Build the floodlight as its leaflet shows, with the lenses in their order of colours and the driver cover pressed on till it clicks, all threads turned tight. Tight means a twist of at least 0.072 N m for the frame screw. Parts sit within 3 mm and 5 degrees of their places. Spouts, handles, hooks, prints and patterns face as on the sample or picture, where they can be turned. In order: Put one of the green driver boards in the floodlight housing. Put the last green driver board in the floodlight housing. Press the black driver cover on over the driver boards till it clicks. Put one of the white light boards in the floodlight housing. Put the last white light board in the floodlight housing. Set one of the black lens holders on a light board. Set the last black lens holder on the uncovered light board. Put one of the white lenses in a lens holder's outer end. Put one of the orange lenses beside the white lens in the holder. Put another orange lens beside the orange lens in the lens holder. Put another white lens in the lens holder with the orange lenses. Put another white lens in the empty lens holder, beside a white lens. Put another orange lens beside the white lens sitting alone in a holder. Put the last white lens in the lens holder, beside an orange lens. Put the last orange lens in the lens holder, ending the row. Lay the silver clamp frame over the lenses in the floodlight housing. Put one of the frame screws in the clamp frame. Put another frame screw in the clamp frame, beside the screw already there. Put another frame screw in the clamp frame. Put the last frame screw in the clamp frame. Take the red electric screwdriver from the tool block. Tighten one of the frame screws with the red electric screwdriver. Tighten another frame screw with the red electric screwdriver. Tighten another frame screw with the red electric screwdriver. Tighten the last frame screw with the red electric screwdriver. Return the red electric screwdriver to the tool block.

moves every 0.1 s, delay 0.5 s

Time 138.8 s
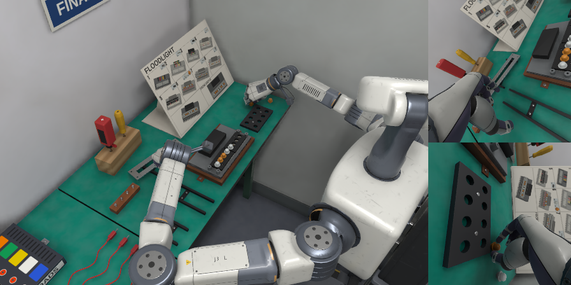C545 R542758568482587546407500464008t515530624i515563625m507544574r490540566l479539560e636722508 L469728444500600500541500409045t515494624i515413625m506457575r490460566l479461559e471682339

Rt501506499i501495499
Rm500500497r500500497
Ri500497499m500500497r500500497l501501498
Rt500504499i500496499m500500497r500501498
hold
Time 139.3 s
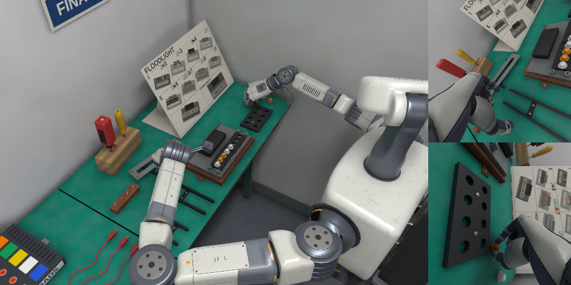C545 R542758568482587546407500464005t515532624i516559625m507544573r490540565l479539559e636722508 L469728444500600500541500409045t515494624i515413625m506457575r490460566l479461559e471682339

Rl500500499
R500498500
R500494500
R499488496
R496483488500501500500
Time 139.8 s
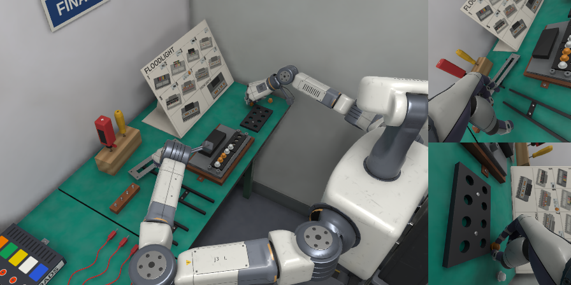C545 R542758568482587546407500464004t515533624i516559625m507544569r490541561l479540555e636722508 L469728444500600500541500409045t515494624i515413625m506457575r490460566l479461559e471682339

R492481475500503500500t501503499i500497499
R487482462500504500500m500500501l500500501
R485484454500504500500
R483486451500504500500i500498499r500500501
R483489450500504500500e496511494
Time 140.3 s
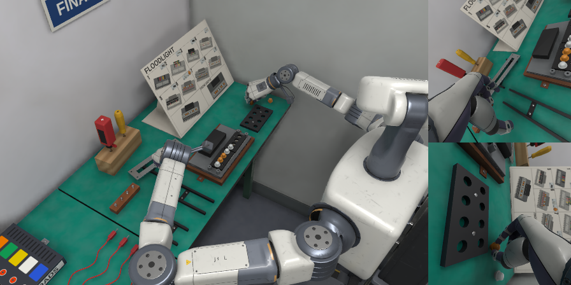C545 R542755567482587547407500464004t515533624i516559626m507544568r490541561l479540555e637721508 L469728444500600500541500409045t515494624i515413625m506457575r490460566l479461559e471682339

R483491450500504501500
R483492450499504500500t500502500m500500501
R483493449499505500500
R483494448499505500500
R483496449500504500500
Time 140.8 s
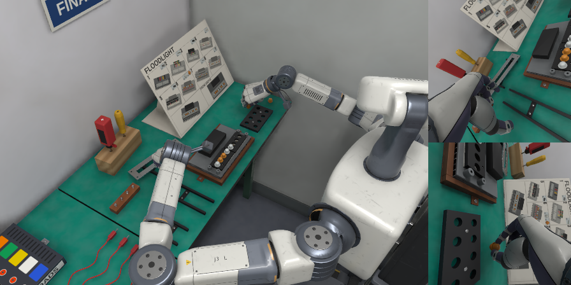C545 R536747549485587548405500469004t515532624i516559625m507544569r490541561l478540556e639722507 L469728444500600500541500409045t515494624i515413625m506457575r490460566l479461559e471682339

R483497450500504500500
R483499450500504500500
R485502456500504500500
R488506465
R493506479500502500500
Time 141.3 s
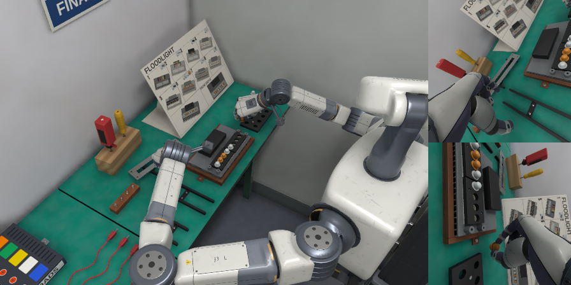C545 R527743521489587548403500478004t515532625i516560625m507544570r490541562l478540556e631730503 L469728444500600500541500409045t515494624i515413625m506457575r490460566l479461559e471682339

hold
hold
R500501500
hold
hold
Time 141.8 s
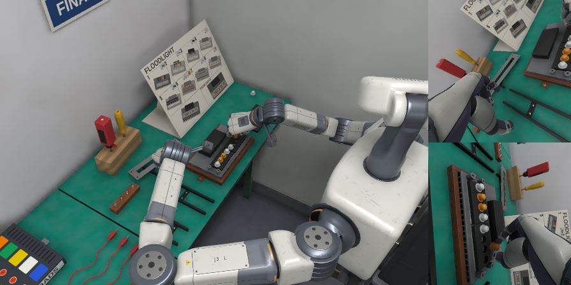C545 R521743501491586549401499483004t515532625i516560625m507544570r490541562l478540556e621735498 L469728444500600500541500409045t515494624i515413625m506457575r490460566l479461559e471682339

R499501500498500499500
R498502500497500499500
R498502500
R499503500
R500504500
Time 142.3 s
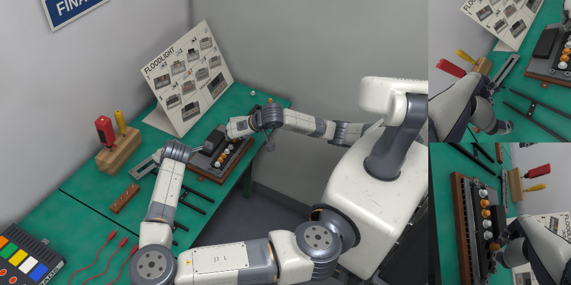C545 R520744499492587549401499484004t515532625i516560625m507544570r490541562l478540556e620736497 L469728444500600500541500409045t515494624i515413625m506457575r490460566l479461559e471682339

R501506500
R501508500
R500509500
hold
hold
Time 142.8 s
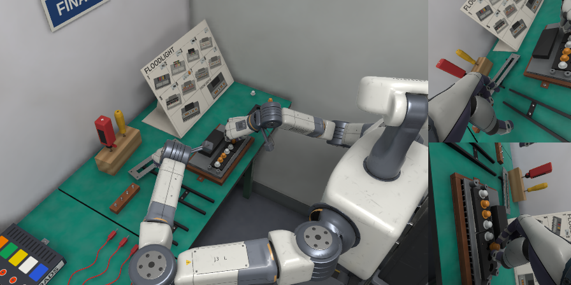C545 R520746498492588547401500484004t515532625i516560625m507544570r490541562l478540556e619737497 L469728444500600500541500409045t515494624i515413625m506457575r490460566l479461559e471682339

hold
R500502500t501502500i500499500
Rt501500500i500501500
Rt500498500i500502500
Rt500495500i499504500
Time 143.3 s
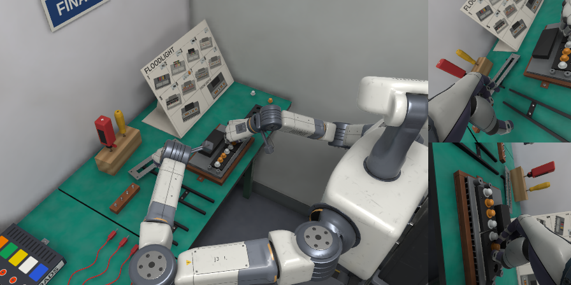C545 R520748498492588547401500484004t515532624i516560625m507544570r490541562l478540556e620738496 L469727444500600500541500409045t515494624i515413625m506457575r490460566l479461559e471682339

Rt500493500i499507500m500500501r500500501l500500501
R500501500t501493500i500508500m500500502r500500502l500500502
Rt501494500i499509501
Rm499500502r500500502l500500502
Rt501497500i499505501m499500502r500500502
R500497500i500503500
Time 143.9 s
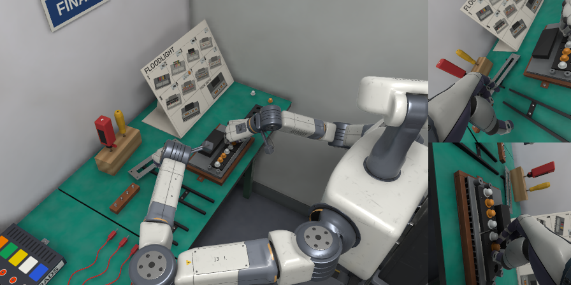C545 R520748498492588547401500484008t514529624i515562625m507544570r490541562l478540556e620738496 L469728444500600500541500409045t515494624i515413625m506457575r490460566l479461559e471682339

R500490500t501501500i501500500r500499502l501499501
R501485507499501500500t501504500i501495499m500500499r500499500l501499500
R505488519498504500500m500500498r500500498l501500499
R510494534497508500500t500502500i500498500m500500501r499500500l500500501
R514498547497510501500t500501500i500499500m500500501r499500500l500500501
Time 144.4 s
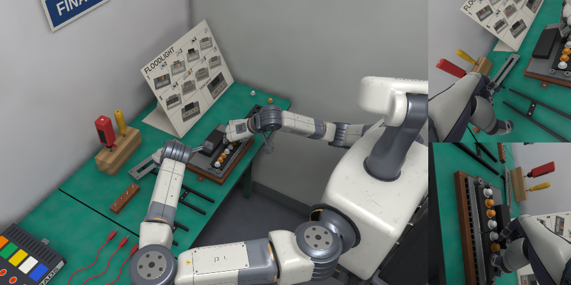C545 R520748498492588547401500484018t515524624i515571626m506544573r490541565l478540558e620738496 L469728444500600500541500409045t515494624i515413625m506457575r490460566l479461559e471682339

R515499554496511501500t499499500i499502500m500500502r500500502
R516501556496512501500i499500500
R515501555496512501500
R516502556496512501500
R516502555496512501500
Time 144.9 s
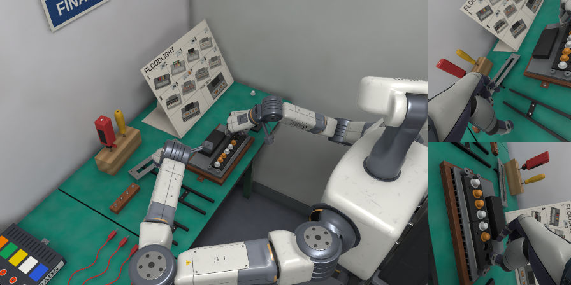C545 R523744510496589545400499493013t516527624i516567625m506544573r490540565l479539559e622734499 L469728444500600500541500409045t515494624i515413625m506457575r490460566l479461559e471682339

R516503555496512501500
R516504554497512500500
R516504555497512500500
R516504556497512501500
R516505555496512501500
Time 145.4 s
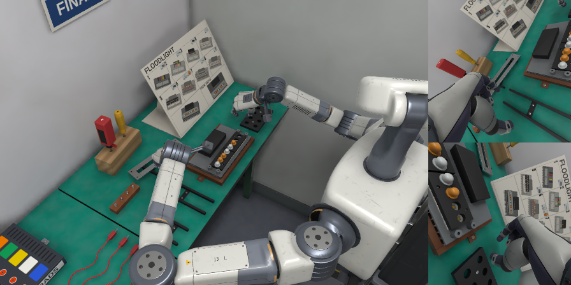C545 R531745538503593537401498514014t515526624i515568625m506544574r490540566l479539560e628730503 L469728444500600500541500409045t515494624i515413625m506457575r490460566l479461559e471682339

R516506554496512501500
R515507553496512501500
R513509548497511501500
R511510538498509501500
R506509522499505500500
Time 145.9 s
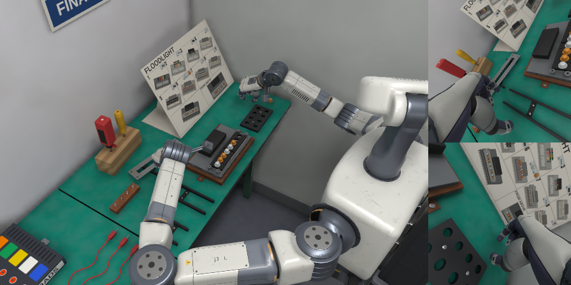C545 R538747562509595531405499532014t515526624i515568625m506544574r490540566l479539560e627726506 L469728444500600500541500409045t515494624i515413625m506457575r490460566l479461559e471682339

R503505510
R500501503501501500500
hold
hold
R499507499
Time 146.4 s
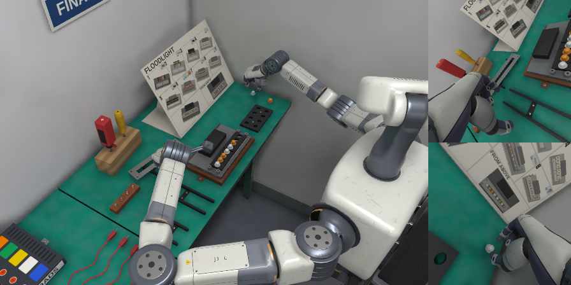C545 R545751585512597522413500548014t515526624i515568625m506544574r490540566l479539560e620720509 L469728444500600500541500409045t515494624i515413625m506457575r490460566l479461559e471682339

R499513499500499500500
R499516499
R500513500
R500508499
hold
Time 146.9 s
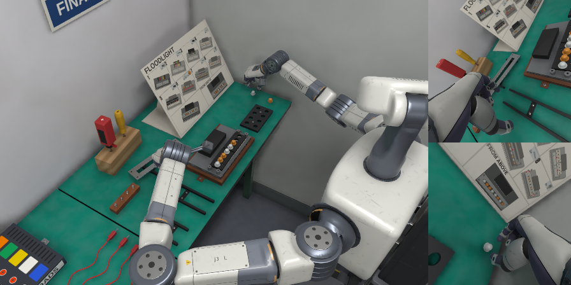C545 R545752586513597523413500550014t515526624i515568625m506544574r490540566l479539560e619719509 L469728444500600500541500409045t515494624i515413625m506457575r490460566l479461559e471682339

hold
Rt500504500i500495500
hold
Rt500504500i500495500
Rt500504500i500495500
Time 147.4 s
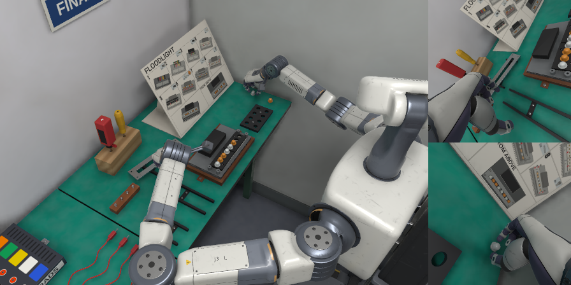C545 R545758586513597523413500549014t515526624i515568625m506544574r490540566l479539560e619721508 L469728444500600500541500409045t515494624i515413625m506457575r490460566l479461559e471682339

Ri501495500
Rt500503500i501495500
Rt500504500i501494500
Rt500502499i500497499r500500499
Rt501507498i501493497m500500497r500500497l500500498
R500501500l501500497
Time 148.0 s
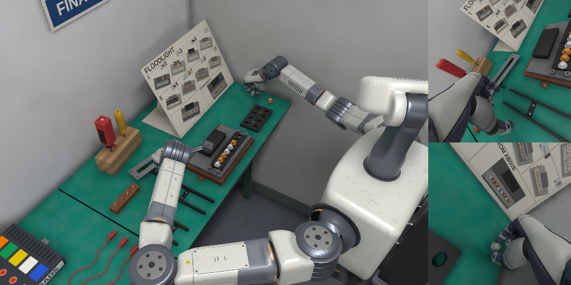C545 R545758586512597523413500549007t515531624i515562626m506544574r490540566l479539560e619721508 L469728444500600500541500409045t515494624i515413625m506457575r490460566l479461559e471682339

Rt501509498i501493498m500500497r500500497
Rm500500497r500500497l501501497
Rt501508498m500500497r500500497
Ri501492498m500500497r500500497l500500498
Rm500500497r500500497l500500498
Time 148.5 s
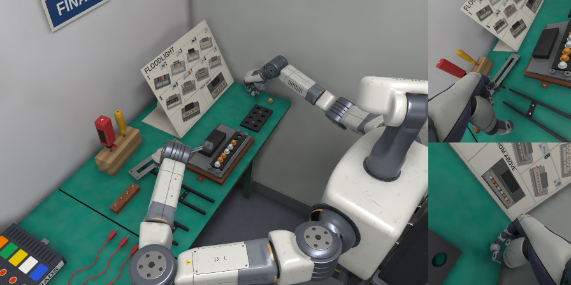C545 R545757586512597523413500549004t515532624i516558626m506544574r490541565l479539559e619721508 L469728444500600500541500409045t515494624i515413625m506457575r490460566l479461559e471682339

hold
R500498500t501506499i501493498m500500497r499501498
R500494500t501505499i501494498m500500498l500501499
R499488496500499500500i501495498m500500499r499501500l500501500
R497484487500497500500t500505499m500500501r500501501l500500501
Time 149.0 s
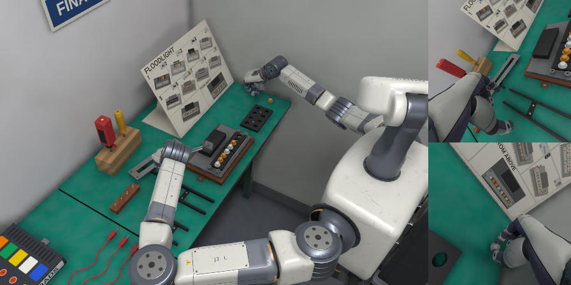C545 R545758586512597523413500549003t515533624i516558626m506544568r490540560l479540554e619721508 L469728444500600500541500409045t515494624i515413625m506457575r490460566l479461559e471682339

R493482474500495500500t500504499i500496499m500499502r500500502
R490483461500493500500m500499502l501499502
R487485452500491500500i500497499m500500502r500500502
R486488448500491499500m500500502
R486490449499491499500r500500501l500500501
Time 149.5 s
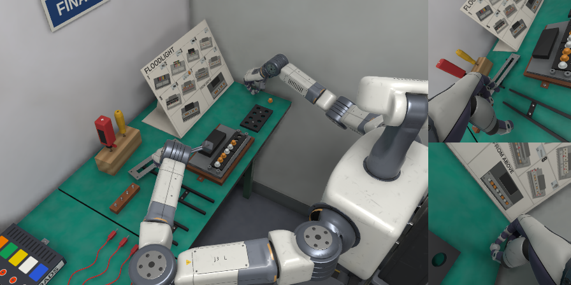C545 R544754584512597523412500548004t515532625i516558625m506544566r490541559l478541553e620721509 L469728444500600500541500409045t515494624i515413625m506457575r490460566l479461559e471682339

R486491449499491500500
R486492449499491500500
R486493447500491500500
R486494448500491500500
R485495447499491500500
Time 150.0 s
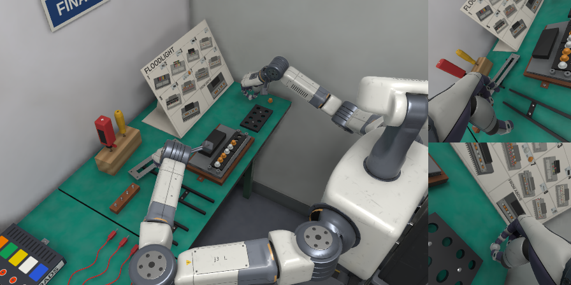C545 R539747564510596525407500536004t515532625i516559626m506544569r490541561l479540555e625724507 L469728444500600500541500409045t515494624i515413625m506457575r490460566l479461559e471682339

R485496448499491500500
R486497448499491500500
R486499448499491500500
R486500448499491500500
R488502455500492500500
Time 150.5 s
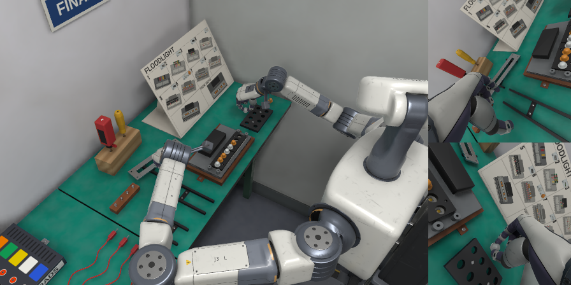C545 R532743538505596526402500521004t515532625i516559626m506544569r490541561l478540556e626729504 L469728444500600500541500409045t515494624i515413625m506457575r490460566l479461559e471682339

R491506464500494500500
R494507478500496500500
R497504490
hold
hold
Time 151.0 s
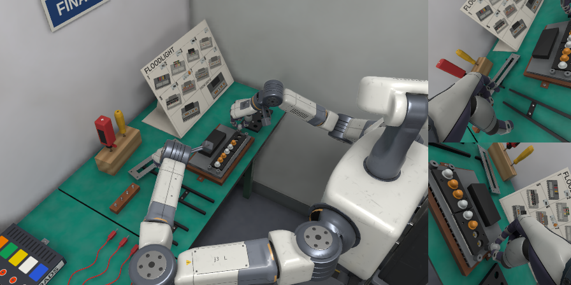C545 R525743510501597526400500505004t515533625i516559626m506544569r490541561l478540556e620734499 L469728444500600500541500409045t515494624i515413625m506457575r490460566l479461559e471682339

hold
R498501500499500499500
R497502499m500500501r500500501
R497503499
R499503500
R500504500
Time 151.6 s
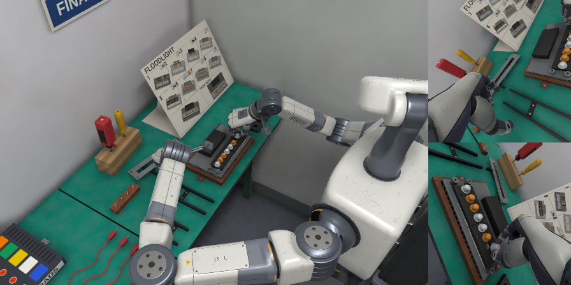C545 R523744504500597526400500502004t515533625i516559626m506544569r490541561l478540556e619735498 L469728444500600500541500409045t515494624i515413625m506457575r490460566l479461559e471682339

R501506500
R500508500
R500508501
R500506500
hold
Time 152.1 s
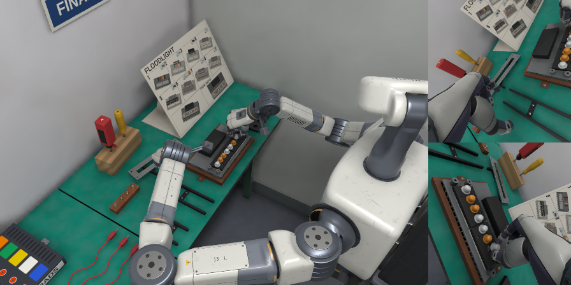C545 R522745504501597525400501501004t515533625i516559626m506544570r490541562l478540556e618735498 L469728444500600500541500409045t515494624i515413625m506457575r490460566l479461559e471682339

hold
R500502500t500502500i500498500
Rt500499500i500499500
Rt500498500i500502500
R500501500t500496500i499505500
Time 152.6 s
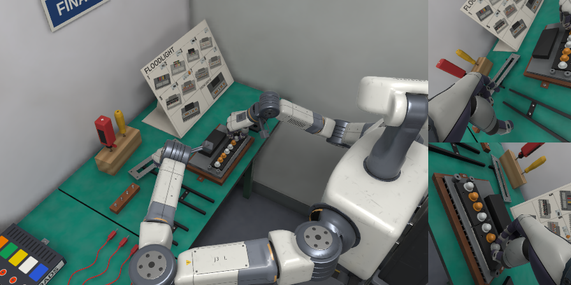C545 R522748504501597525400501502004t515532625i516559626m506544570r490541562l478540556e619736497 L469728444500600500541500409045t515494624i515413625m506457575r490460566l479461559e471682339

R500501500500500499500t500494500i499509500m500500501r500500501l500500501
Rt500493500i499510500m500500502r500500502l500500502
Ri499510500m500500502l501499502
Rt501499500m500500502r500500502l501499502
Rt501502500i500505500m500500502
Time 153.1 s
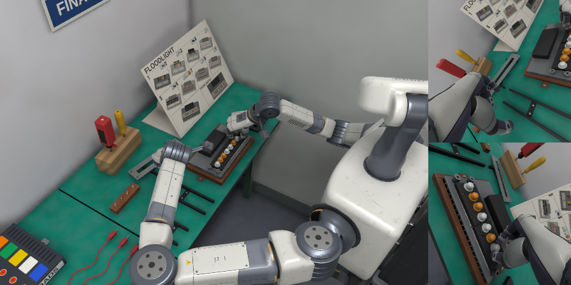C545 R522748504501597525400500502006t515531625i516559625m506544570r490541562l478540556e619736497 L469727444500600500541500409045t515494624i515413625m506457575r490460566l479461559e471682339

R500497500t500502500r500500501l500500501
R500489500t500505499i500498500
R503484506500501500500i500496500m500500499r500500499l500500499
R509484516500504500500m500500498r500500498
R518489530500507500500t501500500i500499500m500500501r500499501l500500501
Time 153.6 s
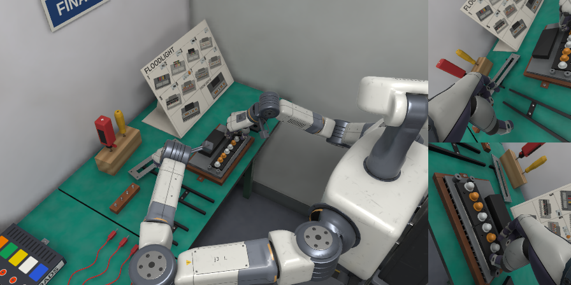C545 R522748504502597525400501502017t515524625i515570625m507544573r490541565l479539559e619736497 L469728444500600500541500409045t515494624i515413625m506457575r490460566l479461559e471682339

R524495541500508500500t500501500i500499500m499500500r500499500l501500500
R529499549500510500500t500497500m500500502r500500502l500500501
R530501550500510501500m500500501r500500501
R530502550501511501500
R530504550501510500500
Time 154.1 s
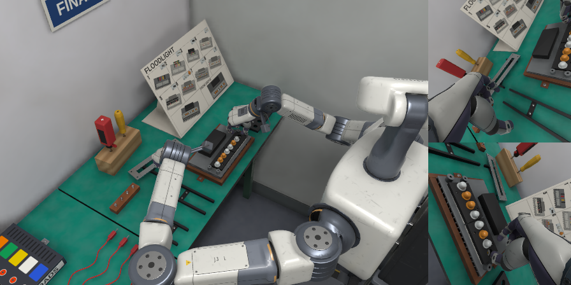C545 R526742509503597525400501506012t515529624i515568625m507543572r490541564l479539558e620734500 L469728444500600500541500409045t515494624i515413625m506457575r490460566l479461559e471682339

R529505550500510500500
R530506551500510500500
R530507550501511500500
R530508549501511500500
R529509549500510500500
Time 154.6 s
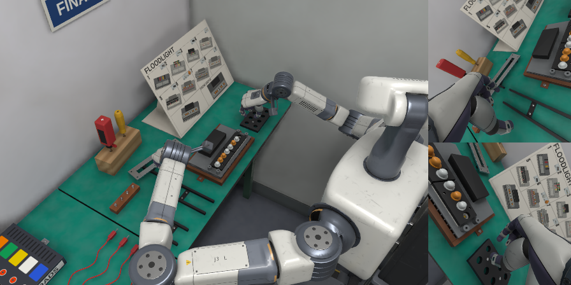C545 R539743532506597525402500522014t515526624i515568625m506543574r490540566l478539559e631730503 L469728444500600500541500409045t515494624i515413625m506457575r490460566l479461559e471682339

R529511549500510500500
R525512543501509500500
R519513533501508500500
R512510521501505500500
R506505509
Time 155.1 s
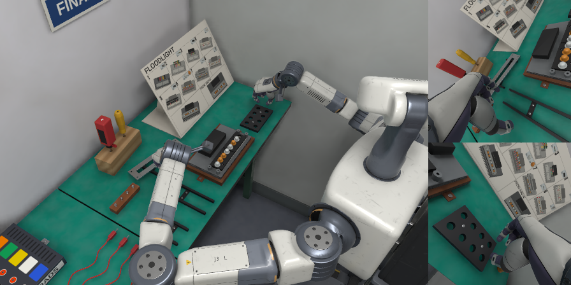C545 R553746556510597523408500539014t515526624i515568625m506543574r490540566l478539559e640727505 L469728444500600500541500409045t515494624i515413625m506457575r490460566l479461559e471682339

hold
hold
hold
R499507499
R499513498
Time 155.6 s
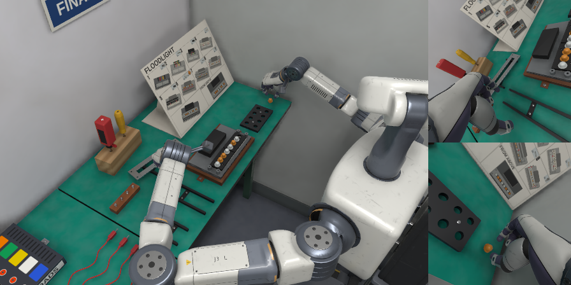C545 R563751574513597522413500550014t515526624i515568625m506543574r490540566l478539559e643725506 L469728444500600500541500409045t515494624i515413625m506457575r490460566l479461559e471682339

R499516498
R499512499
R500508500
R500503500
hold
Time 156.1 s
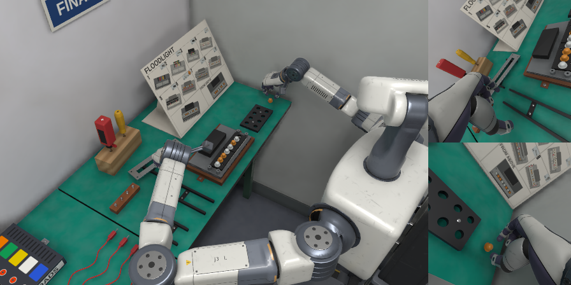C545 R563753573513597523413500550014t515526624i515568625m506543574r490540566l478539559e643725505 L469728444500600500541500409045t515494624i515413625m506457575r490460566l479461559e471682339

Rt500504500i500496500
hold
Ri500496500
Rt500503500i500496500
Rt500503500i500496500
Ri500495500
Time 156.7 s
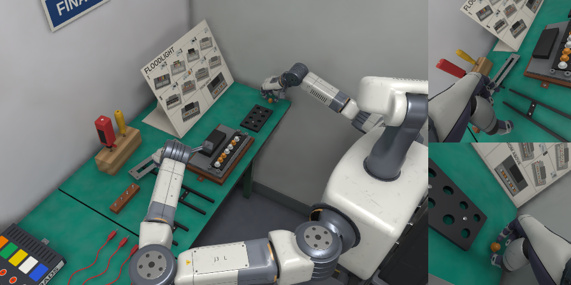C545 R563757573513597523413500550014t515526624i515568625m506543574r490540566l478539559e643727504 L469728444500600500541500409045t515494624i515413625m506457575r490460566l479461559e471682339

Rt500503500i501495500
Rt500503500i501495500
Rt500501500i500498499
Rt501505499i501494498m500500498r500500498l501500499
Rm500500497r500500497l501500497
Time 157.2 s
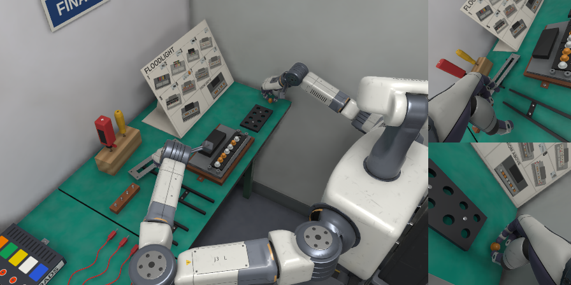C545 R563757573513597523413500550006t515531624i515562625m506543574r490540566l478539559e643727504 L469728444500600500541500409045t515494624i515413625m506457575r490460566l479461559e471682339

Rt501507498i501494498
Rm500500497r500500497
Rm500500497r500500497l500500498
Rt500507498i501494498m500500497l500501498
Ri501493498m500500497r500500497l501501498
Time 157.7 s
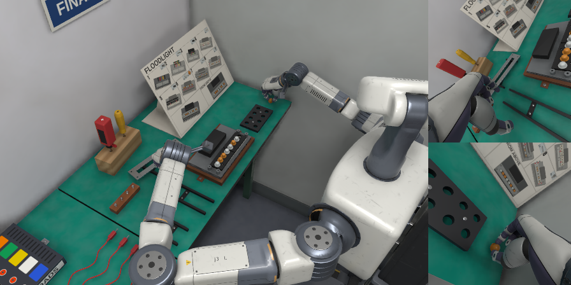C545 R563757573513597523413500550004t515532624i516559625m506543574r490540566l478539559e643727504 L469728444500600500541500409045t515494624i515413625m506457575r490460566l479461559e471682339

R500498500t500505499i500494499m500500497r500501498l500501498
R500494500t501504499i501495499
R497488496i501496499r499502499
R493483489500499500500t501504499m500500501r499501500l500500501
R487481477500498500500t500503499i500497499r500500501
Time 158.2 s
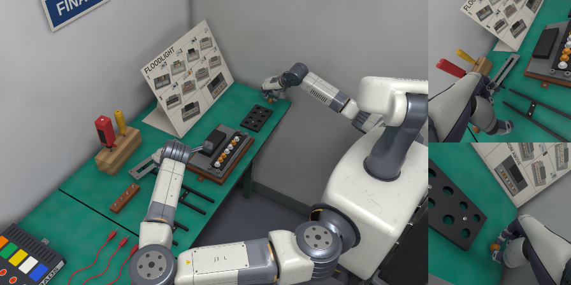C545 R563757573513597523413500550003t515533624i516558625m507544569r490540561l479539555e643727504 L469728444500600500541500409045t515494624i515413625m506457575r490460566l479461559e471682339

R480482466500497500500m500500502r500500502
R475484457500497500500l501500501
R472487454499497500500i500497499
R473489454499497500500m500500501r500500501l501500501
R473491454500497500500
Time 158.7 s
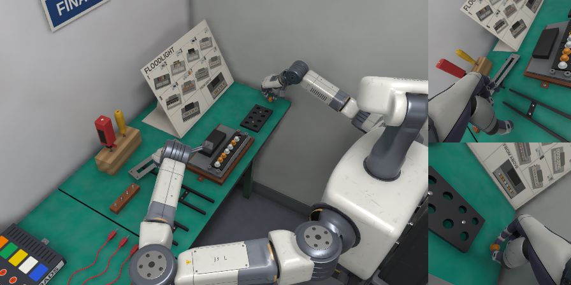C545 R562753571513597523413500550004t515532624i516558626m507544567r490542559l478540553e643726505 L469728444500600500541500409045t515494624i515413625m506457575r490460566l479461559e471682339

R473492454500496500500
R472493453500496500500
R472494454499497500500
R472496454499497500500
R473498454500497500500
